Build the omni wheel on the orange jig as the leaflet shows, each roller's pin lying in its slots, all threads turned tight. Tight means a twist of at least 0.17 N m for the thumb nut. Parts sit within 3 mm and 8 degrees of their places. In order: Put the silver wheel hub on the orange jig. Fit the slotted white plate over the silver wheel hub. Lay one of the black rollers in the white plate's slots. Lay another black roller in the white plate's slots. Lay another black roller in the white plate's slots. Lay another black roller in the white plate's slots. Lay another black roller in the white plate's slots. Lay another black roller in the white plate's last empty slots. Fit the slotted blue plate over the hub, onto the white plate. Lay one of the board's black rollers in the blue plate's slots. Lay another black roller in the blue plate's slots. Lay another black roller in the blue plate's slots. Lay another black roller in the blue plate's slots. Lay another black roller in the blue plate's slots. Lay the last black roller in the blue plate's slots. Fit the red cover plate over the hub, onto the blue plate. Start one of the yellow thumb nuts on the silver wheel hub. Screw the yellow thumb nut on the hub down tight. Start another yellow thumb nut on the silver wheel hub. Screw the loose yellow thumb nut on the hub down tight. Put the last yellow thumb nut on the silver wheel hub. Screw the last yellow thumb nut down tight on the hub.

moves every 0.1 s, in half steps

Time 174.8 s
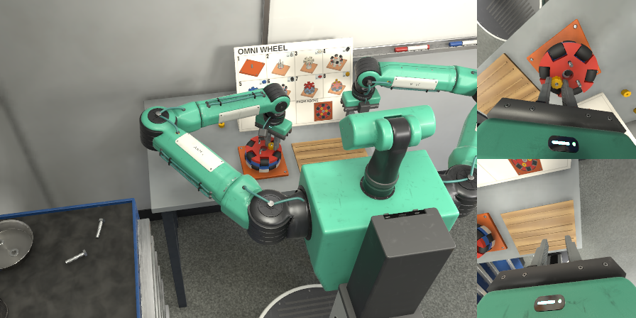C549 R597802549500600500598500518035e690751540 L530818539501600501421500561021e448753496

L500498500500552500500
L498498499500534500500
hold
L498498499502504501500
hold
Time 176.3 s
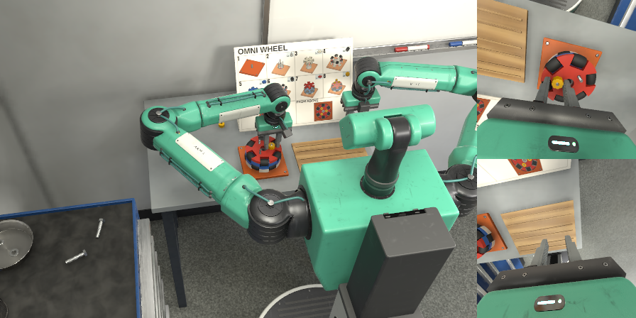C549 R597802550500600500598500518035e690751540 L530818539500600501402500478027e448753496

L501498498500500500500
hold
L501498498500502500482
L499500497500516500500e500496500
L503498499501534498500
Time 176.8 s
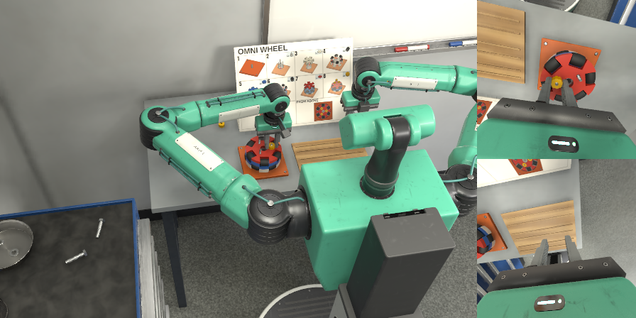C549 R597802549500600500598500518035e690751540 L529818539500600501401500485021e448753496

L503500499500532500500
hold
L503498499500506500500
hold
L503498499500502500514
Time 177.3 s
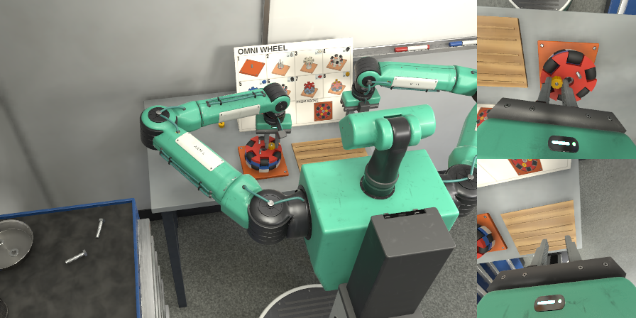C549 R597802550500600500598500518035e690751540 L529818539500600500400500496021e448753496

hold
hold
hold
hold
L499484497
L498466499500496500500
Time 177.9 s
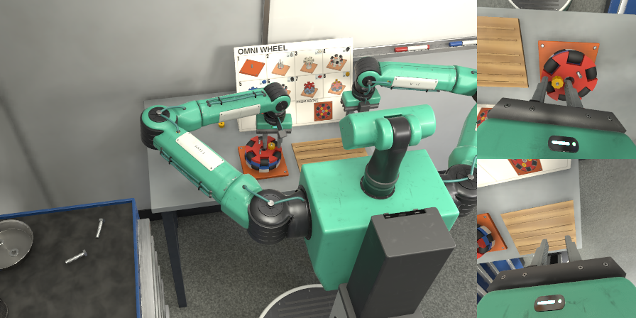C549 R597802550500600500598500518035e690751540 L530817539500600500400500496035e448752496

L477460519503470499500
L449470547500438500500e489486485
L427486566498416499500e489490485
L419498575500408500500
L418506577500406500500
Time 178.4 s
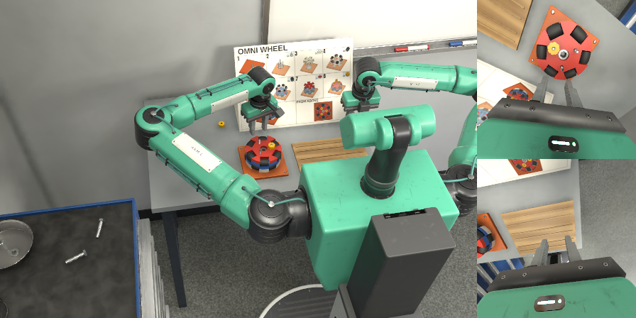C549 R597802550500600500598500518035e690750540 L516811552500600500417500444035e445750492

L418510577500406500500
L418514577500406500500e504508506
L419522574501406503500e507508509
L425534571501406503500e511516515
L431550565500406500500e515528521
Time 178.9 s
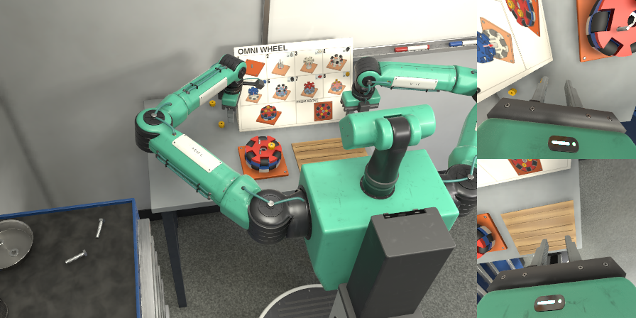C549 R597801550500600500598500518035e690750540 L494816572500600500489500401035e445753493

L448564550500414500500e517528522
L469572529501426503500
L489550513501452503500
L497522501
hold
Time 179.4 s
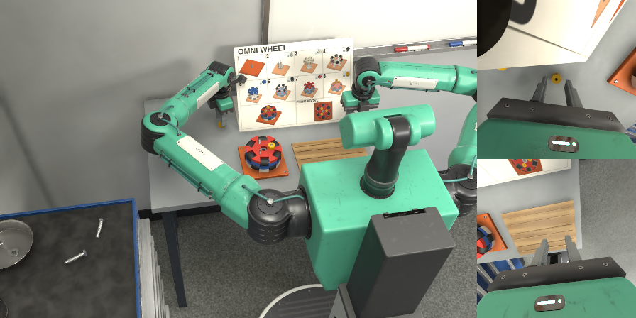C549 R597802550500600500598500518035e690751540 L486830579500600499542499409035e448758496

hold
L501506498
L500516500
L500524500
L503526499
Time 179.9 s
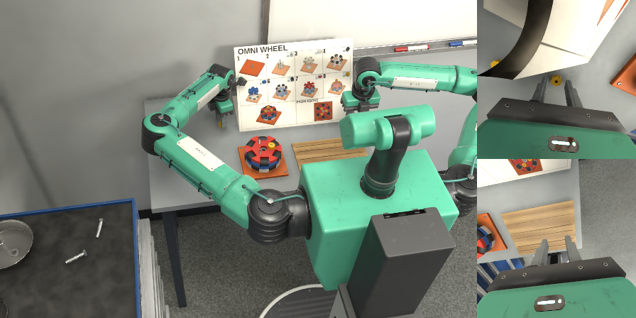C549 R597802550500600500598500518035e690751540 L486832579500600499542499409035e448760497

L501518498
L501506498
hold
hold
L501498498502500501474
hold
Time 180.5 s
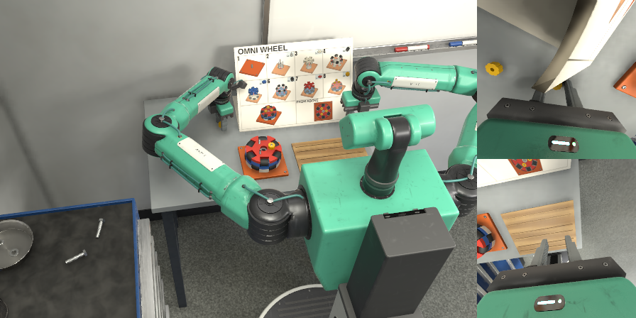C549 R597802550500600500598500518035e690751540 L486836580500600500542500409032e448761497

hold
hold
L501484496500490500500
L505462493500476500500
Re497500501 L514442482500454500500e496472494
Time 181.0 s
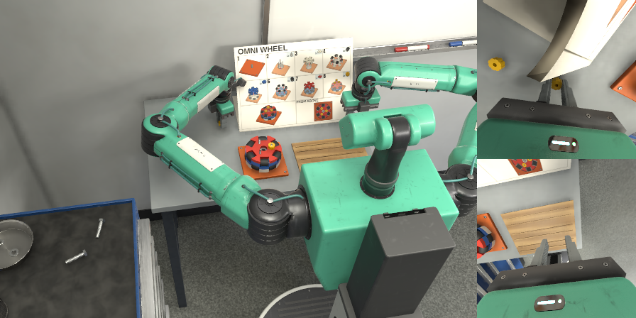C549 R597802550500600500598500518035e690751540 L486832579500600500549500413020e447760496

L525432465500430500500e490466487
L535436449500414500500e486468482
L543446440498406499500e485474479
L546454432498406499500e487472480
L549462429498406499500
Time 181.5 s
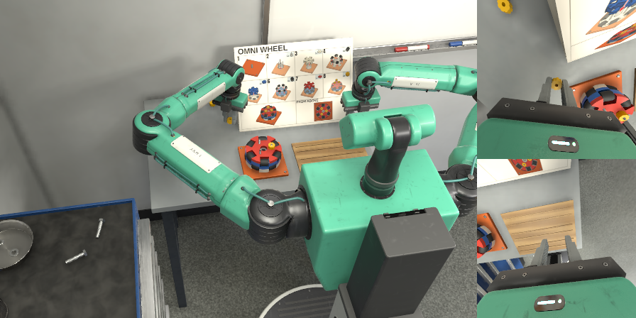C549 R597802549500600500598500518035e690750540 L496818566499600500595501470020e443751490

L549464429500406500500
L550468427501406498500
L550472427499406497500e494478487
L553474426498406499500
L553476424498406499500
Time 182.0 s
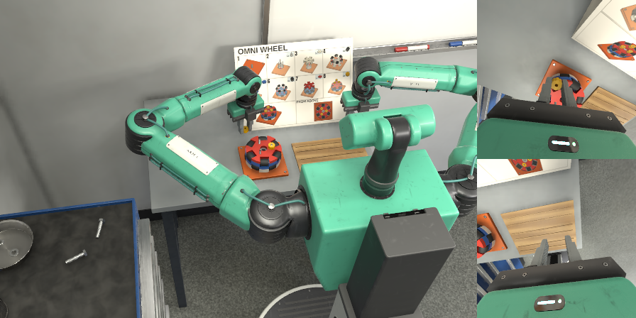C549 R597802549500600500598500518035e690750540 L509810548499600501585500553020e440745486

L553482424500406500500
L546496432500410500500e504486501
L539514444499418497500e503494503
L525520463499440497500
L513512484500472500500
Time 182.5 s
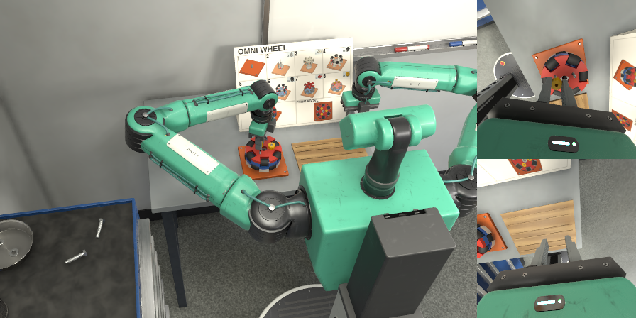C549 R597802550500600500598500518035e690750540 L520810532500600500526500596020e441743485

L504502495
hold
hold
L499500497
L499504497
L501506498
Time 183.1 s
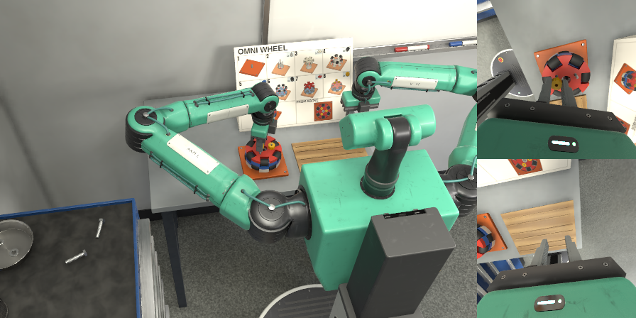C549 R597802550500600500598500518035e690750540 L520811532499600500524500597020e441744485

L501508498
L501510498
L501510498
L501510498
L501510498
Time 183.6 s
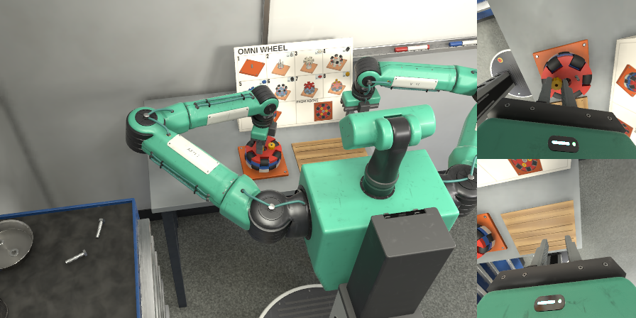C549 R597802550500600500598500518035e690750540 L520814532499600500524500597020e441745486

L501510498
L501510498
L501510498
hold
hold
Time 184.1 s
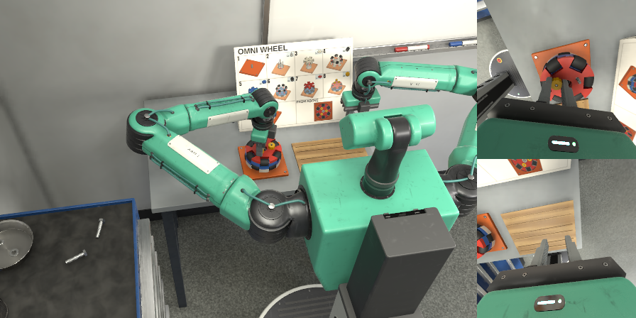C549 R597802550500600500598500518035e690750540 L520817532499600500524500597020e441746486

L501500498500508500500
L501500498500548500500
L501500498500594500500e501502503
L501500496500616500500
L501500496500622500500
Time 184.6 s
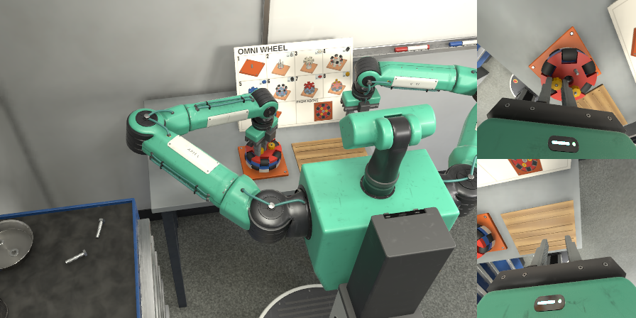C549 R597802550500600500598500518035e690750540 L520817532500600500571500570020e441747486

L501500496500622500500e498504499
L501500496500620500500
L501500496500620500500
L500500496500622500500e498506499
L500500496500622500500
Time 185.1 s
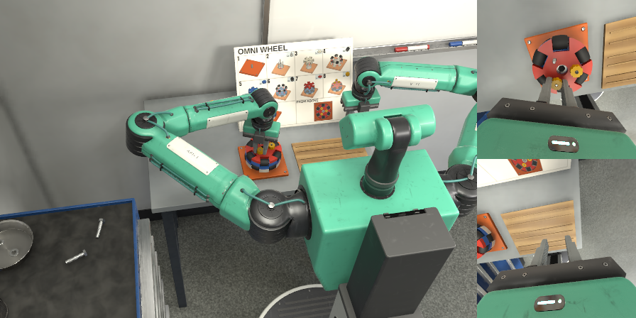C549 R597802550500600500598500518035e690750540 L520817532500600501595500467020e440748486

L500500496500620500500
L500500496500620500500e503504503
L499500497499620502500
L499500497499622502500
L499500497500622500500e503506503
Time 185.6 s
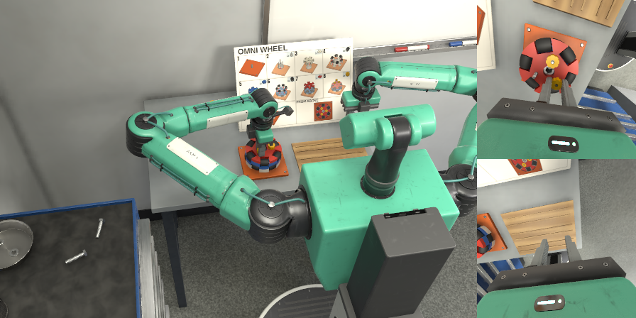C549 R597802550500600500598500518035e690750540 L520817532500600500525500403020e440749486

L499500497500620500500
L499500497500620500500
L499500497500622500500e503506503
L499500497500622500500
L499500497500620500500e503502503
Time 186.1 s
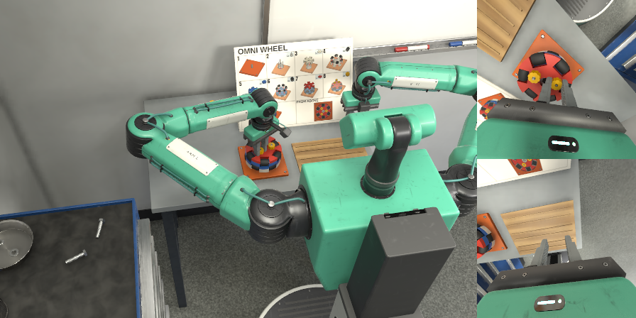C549 R597802550500600500598500518035e690750540 L520817532500600500417500444020e440750486

L499500497500620500500
L499500497500622500500
L501500498500622500500e501502503
L501500498500620500500
L501498498500612500500
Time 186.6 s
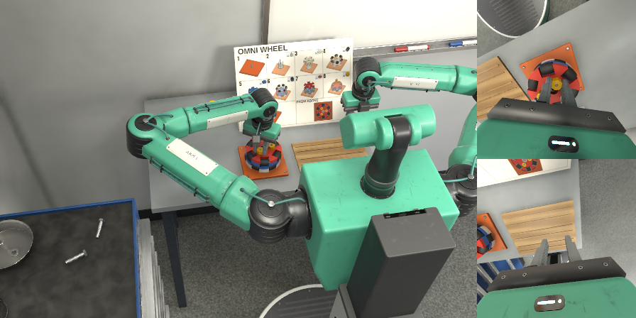C549 R597802550500600500598500518035e690750540 L520817532500600500413500548020e440751486

L499498497500570500500
L499498497500526500500
hold
hold
L501498498500472500510e503494503
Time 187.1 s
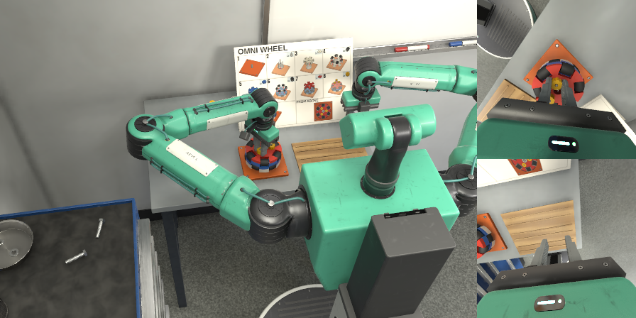C549 R597802550500600500598500518035e690750540 L520817532500600500432500573020e440752486

L501498498500442500507
L501498498500412500500
L499498497500390500500e504494501
L501498498500380500500
L501496498502380501500
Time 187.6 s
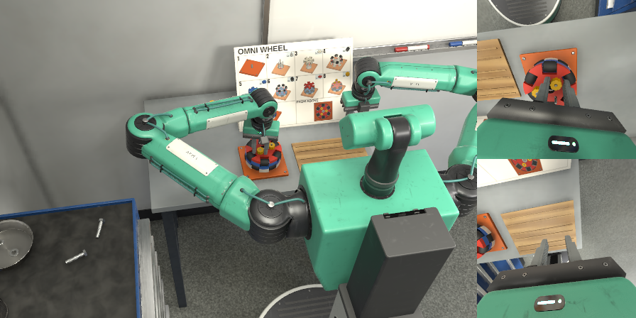C549 R597802550500600500598500518035e690750540 L520817532500600500400500500027e440750486

L501498498500380500500e500498500
L501498498500378500500
L501498498499378502500
L501496498499378502500e504496506
L501498498500380500500
